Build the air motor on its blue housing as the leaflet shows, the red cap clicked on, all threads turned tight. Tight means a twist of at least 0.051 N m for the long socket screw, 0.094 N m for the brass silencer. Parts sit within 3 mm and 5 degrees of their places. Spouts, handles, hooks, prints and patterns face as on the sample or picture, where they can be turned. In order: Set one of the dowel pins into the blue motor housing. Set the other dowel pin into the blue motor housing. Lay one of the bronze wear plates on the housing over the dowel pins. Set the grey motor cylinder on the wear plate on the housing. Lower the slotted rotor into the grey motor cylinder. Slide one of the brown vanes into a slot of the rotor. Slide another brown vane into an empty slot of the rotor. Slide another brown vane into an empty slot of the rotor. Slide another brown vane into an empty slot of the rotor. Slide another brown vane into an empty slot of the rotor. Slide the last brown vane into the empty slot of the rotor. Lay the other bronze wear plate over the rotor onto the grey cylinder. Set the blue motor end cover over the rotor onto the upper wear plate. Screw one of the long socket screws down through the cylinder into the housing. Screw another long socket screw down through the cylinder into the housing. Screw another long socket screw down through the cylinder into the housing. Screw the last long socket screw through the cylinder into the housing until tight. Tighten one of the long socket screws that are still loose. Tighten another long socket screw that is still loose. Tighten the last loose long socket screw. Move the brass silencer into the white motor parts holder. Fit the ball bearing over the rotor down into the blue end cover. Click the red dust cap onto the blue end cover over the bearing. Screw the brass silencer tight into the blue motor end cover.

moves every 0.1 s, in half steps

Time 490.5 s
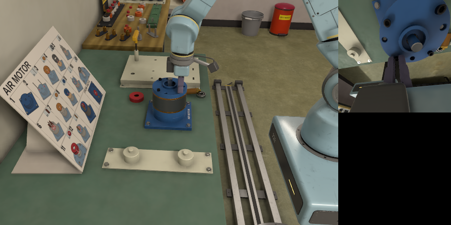C536 R510620441499600499516501599008e559503432

R494500500501618498500
R496500502498614499500
R496500502500616500500
R497500503500616500500
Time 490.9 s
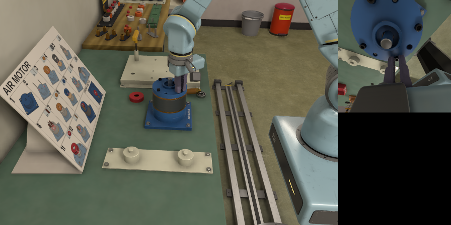C536 R509620442500600500587500550008e555503423

R497500503500614500500
R499500502500614500500
R500500503499614502500
R500500503499616502500e487504473
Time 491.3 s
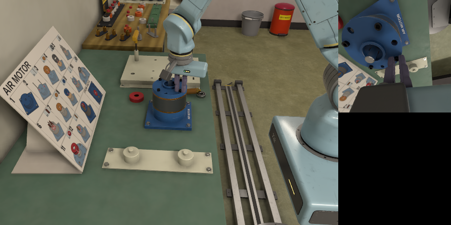C536 R509620443499600500594501465008e551504415

R502500501498616499500
R502500501498616499500
R503500500500616500500
R503500500500614500500
